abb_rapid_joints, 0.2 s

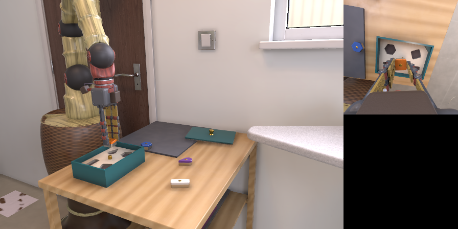R joints 25 -7 40 103 0 44 -43, 434 -188 121, -1 1 -100, 31 -95 -1, 35. Torso joints 113. Camera 1128 -768 436, -57 78 -27, 81 58 -3
MoveAbsJ [25.2,-6.9,40.3,103.0,0.3,44.2,-43.2], vmax, fine, tool0;
g_MoveTo 34.9;
Set_torso [113.5];

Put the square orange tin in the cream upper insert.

MoveAbsJ [27.8,-1.5,39.6,97.6,-0.5,44.6,-54.4], vmax, fine, tool0;
g_MoveTo 27.6;
